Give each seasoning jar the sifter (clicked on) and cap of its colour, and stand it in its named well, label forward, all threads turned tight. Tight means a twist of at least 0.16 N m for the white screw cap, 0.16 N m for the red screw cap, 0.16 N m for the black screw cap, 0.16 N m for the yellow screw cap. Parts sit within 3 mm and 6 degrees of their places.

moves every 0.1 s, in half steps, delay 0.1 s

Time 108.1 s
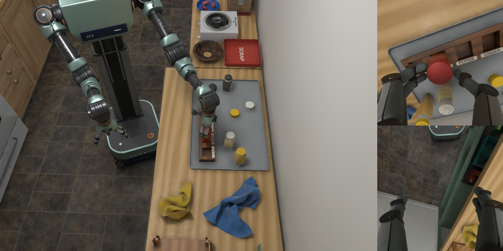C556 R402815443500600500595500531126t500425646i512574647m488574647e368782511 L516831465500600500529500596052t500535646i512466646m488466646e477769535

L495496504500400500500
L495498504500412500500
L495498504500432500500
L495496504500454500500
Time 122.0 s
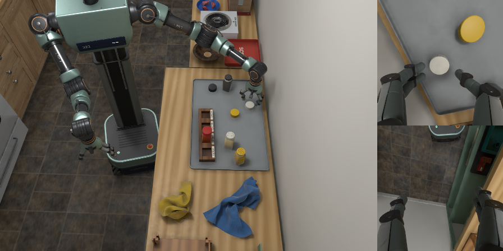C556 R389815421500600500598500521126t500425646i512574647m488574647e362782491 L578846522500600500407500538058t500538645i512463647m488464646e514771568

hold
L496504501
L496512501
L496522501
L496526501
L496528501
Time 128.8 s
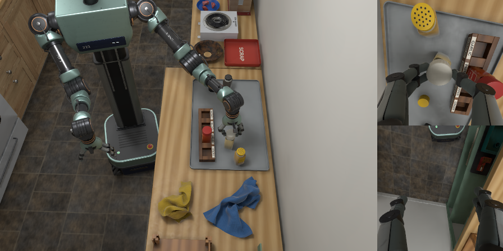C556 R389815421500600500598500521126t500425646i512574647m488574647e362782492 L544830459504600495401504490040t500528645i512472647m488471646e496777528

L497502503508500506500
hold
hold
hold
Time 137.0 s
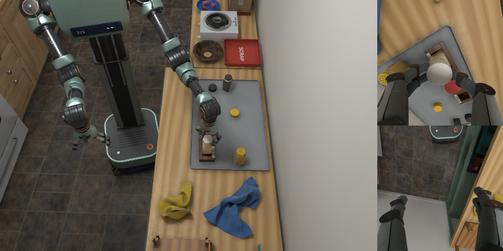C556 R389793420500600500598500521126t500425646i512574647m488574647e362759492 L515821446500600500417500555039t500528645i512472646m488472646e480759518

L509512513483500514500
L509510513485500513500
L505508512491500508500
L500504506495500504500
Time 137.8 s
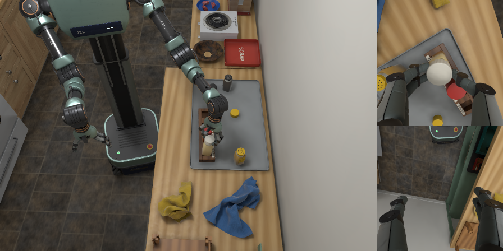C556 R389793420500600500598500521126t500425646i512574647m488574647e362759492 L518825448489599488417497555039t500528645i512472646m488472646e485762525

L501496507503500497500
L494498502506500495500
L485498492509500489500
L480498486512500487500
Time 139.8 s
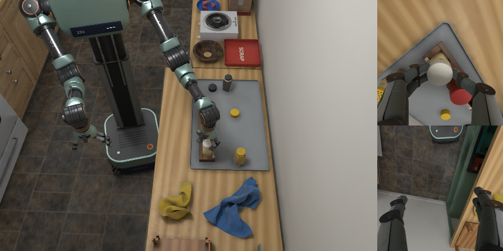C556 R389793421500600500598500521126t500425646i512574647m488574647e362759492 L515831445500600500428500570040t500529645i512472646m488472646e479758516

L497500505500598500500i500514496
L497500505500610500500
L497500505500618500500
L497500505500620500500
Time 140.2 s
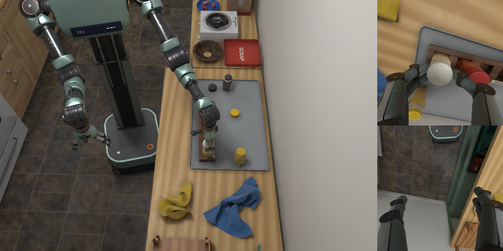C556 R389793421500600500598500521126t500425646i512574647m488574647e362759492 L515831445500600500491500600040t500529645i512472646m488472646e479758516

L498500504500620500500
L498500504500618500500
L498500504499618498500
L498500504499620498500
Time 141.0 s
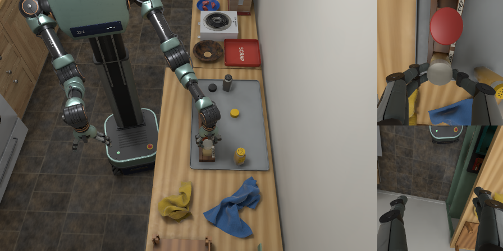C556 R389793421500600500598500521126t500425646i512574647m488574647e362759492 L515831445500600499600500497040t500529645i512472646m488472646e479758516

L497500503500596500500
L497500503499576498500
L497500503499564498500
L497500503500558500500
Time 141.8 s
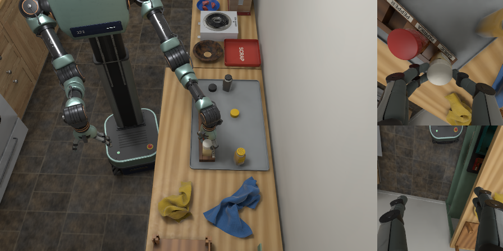C556 R389793421500600500598500521126t500425646i512574647m488574647e362759492 L515831445500600499563499422040t500529645i512472646m488472646e479757515

hold
Lt500487497i500510498m500511498
Lt500495499i500504499m500504499
Lt500501500i500499500m500499500
Lt500502500i500498500m500498500
Lt500503500i500497500m500497500
Lt500504500i500496500m500496500
Lt500504500i500495500m500496500
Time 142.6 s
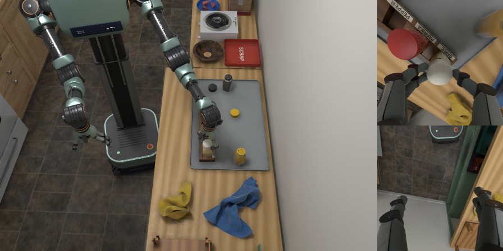C556 R389793421500600500598500521126t500425646i512574647m488574647e362759492 L516831445500600499563500422046t500532646i512469647m488469646e479757515

Li500497500
L497496505
hold
L497496505502498499500
L497496503500488500500
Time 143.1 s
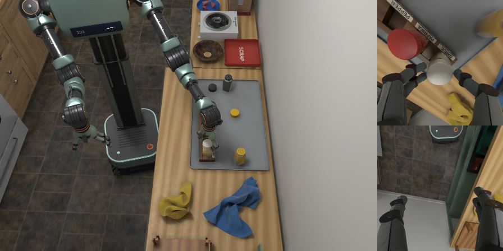C556 R389793421500600500598500521126t500425646i512574647m488574647e362759492 L515831445500600499563499422052t500536646i512466646m488466646e479757516

L496496501500474500500
L498494501500450500500
L497494503500428500500
L497496505500406500500
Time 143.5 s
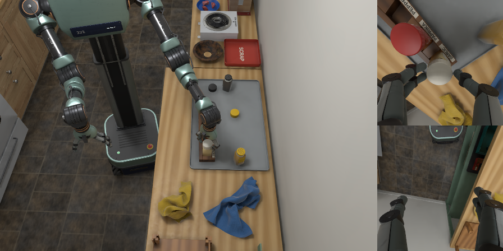C556 R389793421500600500598500521126t500425646i512574647m488574647e362759492 L516831445500600500576500435053t500536646i512466646m488466646e479756515

L495498507500394500500
L497496505500388500500
L497496505500384500500
L497496505500382500500
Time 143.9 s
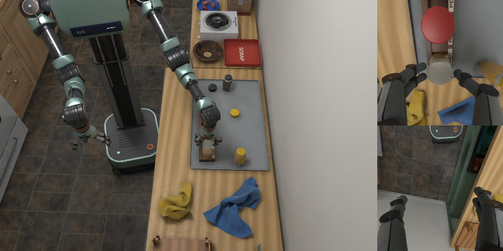C556 R389793421500600500598500521126t500425646i512574647m488574647e362759492 L515831445500600500600500501053t500536646i512466646m488466646e479757515

L495496504500384500500
L495496504500384500500
L495496504500384500500
L495496504500384500500
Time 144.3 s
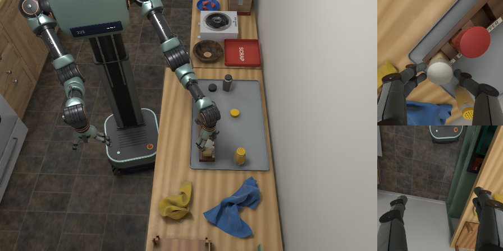C556 R389793421500600500598500521126t500425646i512574647m488574647e362759492 L515831445500600500566500575053t500536646i512466646m488466646e479758516

L495496504500382500500
L495498504500384500500
L497498503500384500500
L496496501500386500500
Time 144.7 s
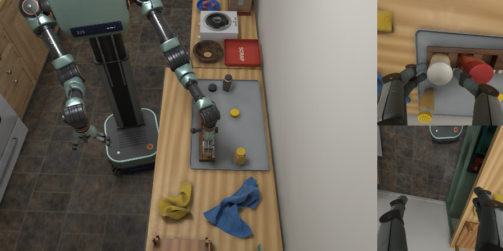C556 R389793421500600500598500521126t500425646i512574647m488574647e362759492 L515831445500600500490500600053t500536646i512466646m488466646e479758516

L496494501500384500500
L495496504500388500500
L497496503500390500500
L497496503500404500500
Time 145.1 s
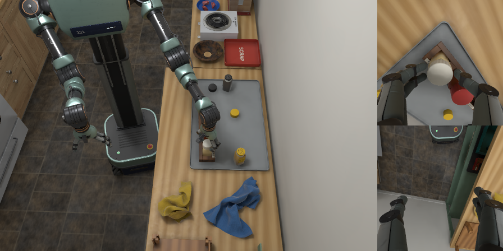C556 R389793420500600500598500521126t500425646i512574647m488574647e362759492 L515831445500600500421500561053t500536646i512466646m488466646e479757515

L497496503499418498500
L495496504499444498500
L495496504500466500500
L497496503500484500500
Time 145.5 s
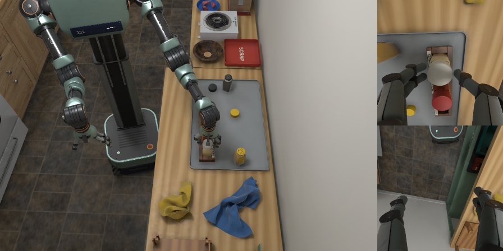C556 R389793420500600500598500521126t500425646i512574647m488574647e362759492 L515831445501600500400501508053t500536646i512466646m488466646e479758516

hold
hold
hold
Lt500495500i500505500m500505500
hold
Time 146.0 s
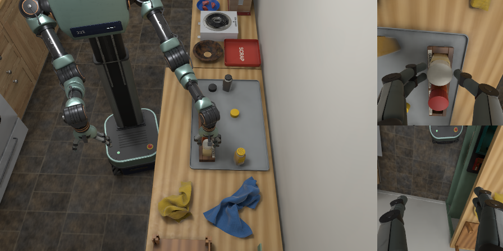C556 R389793420500600500598500521126t500425646i512574647m488574647e362759492 L515831445500600500400500501052t500536646i512466646m488466646e479757515

Lt500495500i500505500
Lt500495500i500505500m500505500
Lt500500499i500505500m500500501
Lt500498500i500501500m500501500
Lt500492498i500505499m500506499
Lt500484496i500509497m500511497
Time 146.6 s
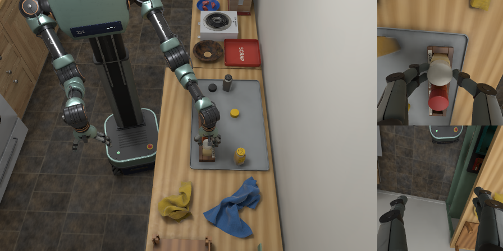C556 R389793421500600500598500521126t500425646i512574647m488574647e362759492 L515831445501600500400501501044t500532646i512471647m488470647e479757515

Lt500481494i500513496m500514496
Lt500482495
L497498505500510500500t500482495i500513497m500514497
L497500505500528500500
L497502505500550500500
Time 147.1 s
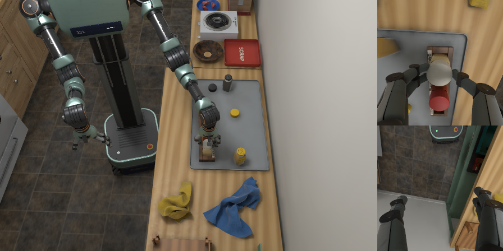C556 R389793420500600500598500521126t500425646i512574647m488574647e362759492 L515831445500600500400500506041t500529645i512472646m488471646e479757515

L497502505500570500500
L498502504500590500500
L498502504500608500500
L498502504500618500500
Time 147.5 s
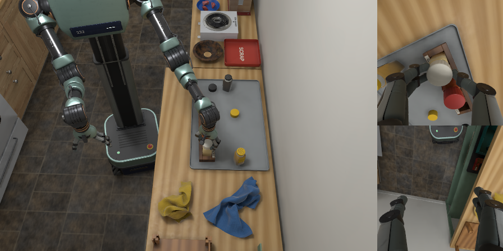C556 R389793421500600500598500521126t500425646i512574647m488574647e362759492 L515831445500600500417501556040t500529645i512473646m488471646e479757515

L500502506500622500500
L500502506500622500500
L500502506500620500500
L500502503499620498500
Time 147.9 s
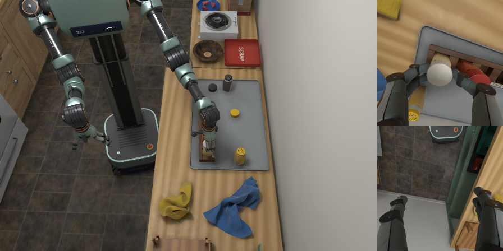C556 R389793421500600500598500521126t500425646i512574647m488574647e362759492 L515832445500600500487500599040t500529645i512473646m488471646e479757515

L500502503499620498500
L500502503500622500500
L500502503500622500500
L498502501500608500500
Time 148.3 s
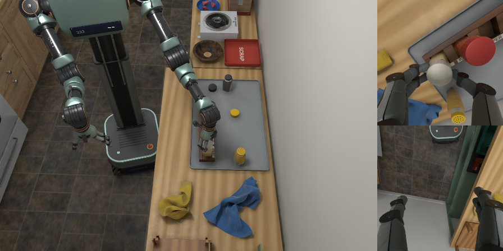C556 R389792421500600500598500521126t500425646i512574647m488574647e362759492 L515832445500600500566500575040t500529645i512472646m488471646e479757515

L498502501499586498500
L498502501499570498500
L497502503500562500500
L497502503500562500500
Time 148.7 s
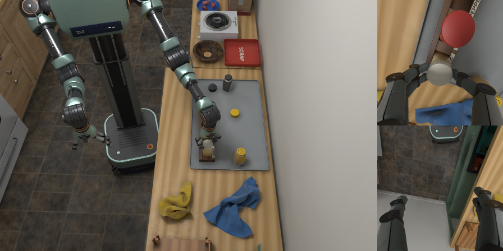C556 R389792421500600500598500521126t500425646i512574647m488574647e362759492 L516832445500600499597500525040t500529645i512472646m488471646e479757515

L497502503500562500500
L497502503499562498500
L497502503499562498500
L497502503500562500500
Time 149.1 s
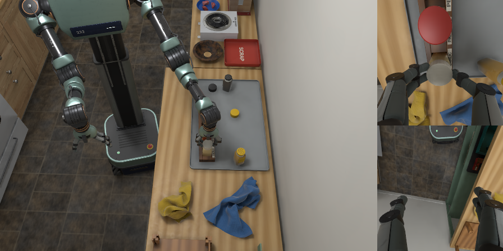C556 R389793421500600500598500521126t500425646i512574647m488574647e362759492 L516832445500600499598500482040t500529645i512472646m488471646e479756515

L497502503500562500500
L497502500500550500500
L496502501499528498500
hold
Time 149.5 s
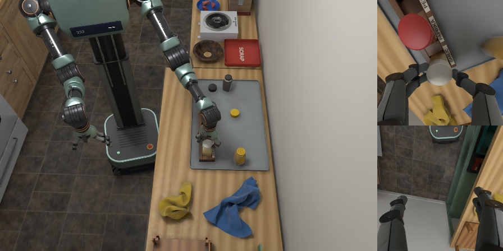C556 R389793421500600500598500521126t500425646i512574647m488574647e362759492 L516832445499600500585500448040t500529645i512471646m488471646e479756514

hold
hold
L497498503502484499500
L497496503502470499500
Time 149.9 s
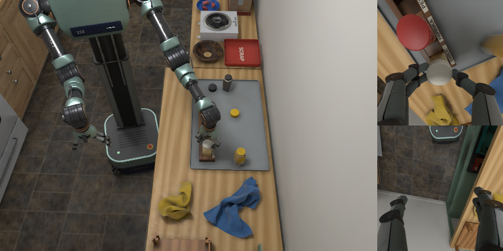C556 R389793421500600500598500521126t500425646i512574647m488574647e362759492 L515832445500600499585500448040t500529645i512471646m488472646e479756515

L497496503500476500500
hold
L498496504499498498500
hold
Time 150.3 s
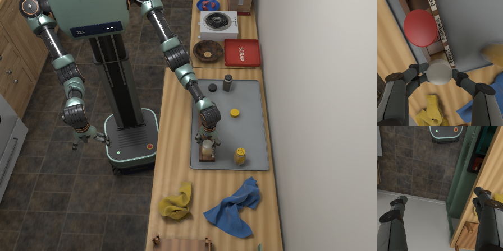C556 R389793420500600500598500521126t500425646i512574647m488574647e362759492 L515832445500600500592500460040t500529645i512471646m488471647e479756514

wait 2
Lt500487497i500511498m500511498
Lt500496499i500504499m500504499
Lt500501500i500499500m500499500
Lt500502500i500498500m500498500
Lt500503500i500497500m500497500
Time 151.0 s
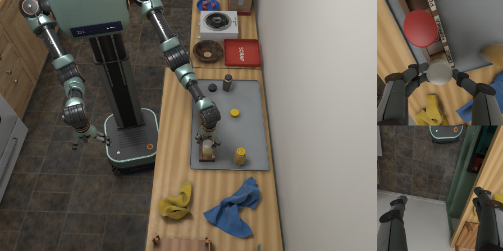C556 R389793421500600500598500521126t500425646i512574647m488574647e362759492 L516832445500600500592500460044t500531645i512470646m488470647e479756515

Lt500504500i500496500m500496500
Lt500506500i500493500m500493500
Lt500505500m500495500
Li500497500
Lt500502500
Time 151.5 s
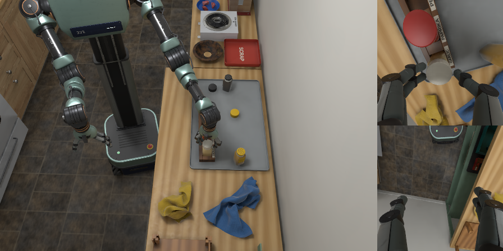C556 R389793420500600500598500521126t500425646i512574647m488574647e362759492 L516832445500600500592499460055t500536645i512464646m488464647e479757515

L495494504
L495484504
L495470504
L501462507500496500500
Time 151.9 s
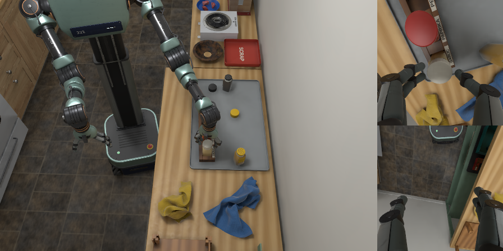C556 R389793420500600500598500521126t500425646i512574647m488574647e362759492 L515830445500600500592500460057t500538645i512463646m488463647e479757515

L506462513500490500500
L521472524500476500500
L536482538500458500500
L557492556500434500500
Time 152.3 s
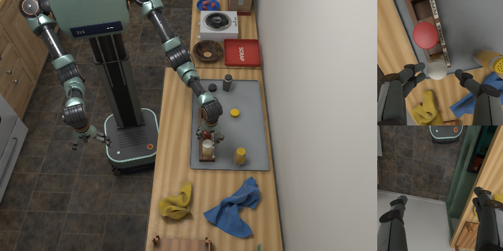C556 R389793420500600500598500521126t500425646i512574647m488574647e362759492 L519824448501600499596499472057t500538645i512463646m488463647e481759518

L568498568500414500500
L572502576500400500500
L564504577498394501500
L559506576498392501500
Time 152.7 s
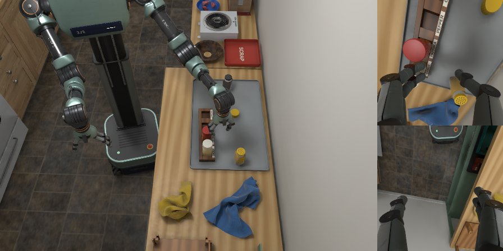C556 R389793421500600500598500521126t500425646i512574647m488574647e362759492 L533824461501600500594500533057t500538645i512463646m488463647e489762528

L553508579500390500500
L547510578500388500500
L540510579500390500500
L538514583500388500500
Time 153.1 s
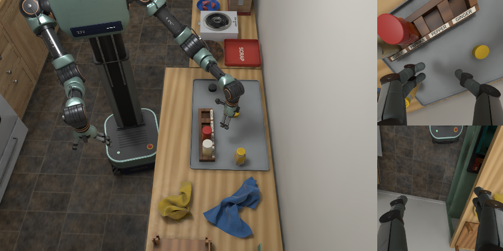C556 R389793421500600500598500521126t500425646i512574647m488574647e362759492 L544827477501600499543500590057t500538645i512463646m488463647e497763541

L534518587500390500500
L530524588498390501500
L527530591498392501500
L523538584500402500500
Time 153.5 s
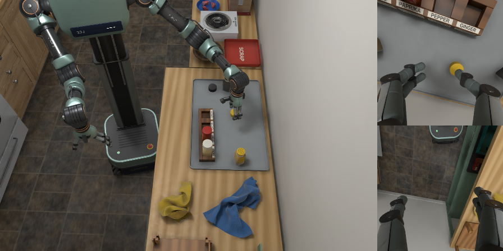C556 R389793421500600500598500521126t500425646i512574647m488574647e362759492 L551832495500600499466501594057t500538645i512463646m488463647e503763557

L518542572501416502500
L511548555501432502500
L506546534500450500500
L500536518500468500500
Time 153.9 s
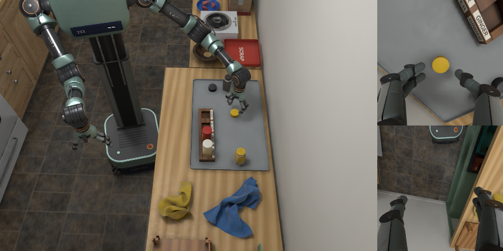C556 R389793421500600500598500521126t500425646i512574647m488574647e362759491 L555841508500600500422500562057t500538645i512463646m488463647e505762567

L499522508500482500500
L497508503499492498500
hold
hold
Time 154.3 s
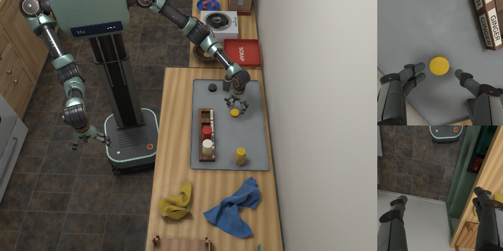C556 R389793420500600500598500521126t500425646i512574647m488574647e362759491 L556846509500600499414500552057t500538645i512463646m488463647e504763566

hold
hold
hold
L500496500
L500496500
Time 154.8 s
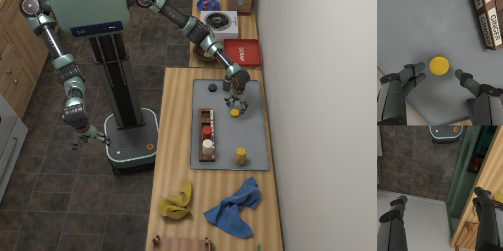C556 R389793421500600500598500521126t500425646i512574647m488574647e362759491 L556846509500600499415501552057t500538645i512463646m488463647e504763566

hold
hold
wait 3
L496504501
L496512501
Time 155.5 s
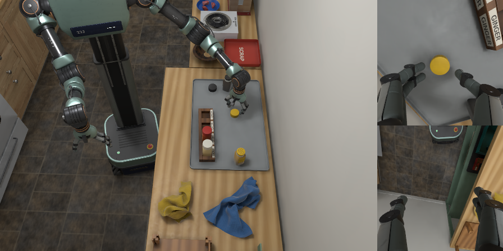C556 R389793421500600500598500521126t500425646i512574647m488574647e362759491 L556846509500600499415501552057t500538645i512463646m488463647e504763566

L496522501
L498528501
L498528501
L497524503502500499500
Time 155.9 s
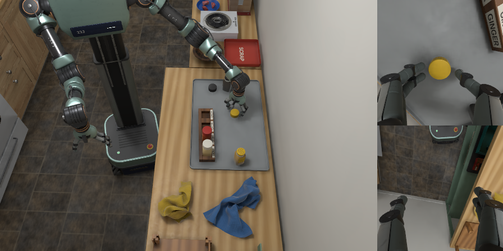C556 R389793421500600500598500521126t500425646i512574647m488574647e362759491 L556851509500600499415500552057t500538645i512463646m488463647e502765563

L497518503
L497510503
L496504501
L497498503500500500500
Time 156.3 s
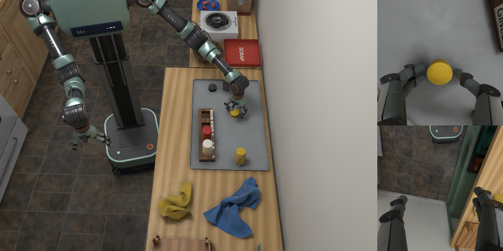C556 R389793420500600500598500521126t500425646i512574647m488574647e362759491 L556855509500600500415500552057t500538645i512463646m488463647e501766559

hold
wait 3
Lt500495500i500505500m500505500
hold
Lt500495500i500505500m500505500
